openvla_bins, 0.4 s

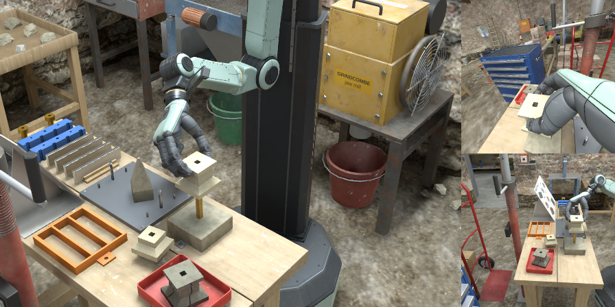R -83 24 1422, 54 84 1, -65 42 -64, 55, tips 19 18 149, 31 96 150, 8 88 150, -14 52 67. Camera 1023, 0 -83 -56

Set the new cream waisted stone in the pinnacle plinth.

128 135 132 128 128 128 89 128 128 128 128 128 128 128 128 128 128 128 128
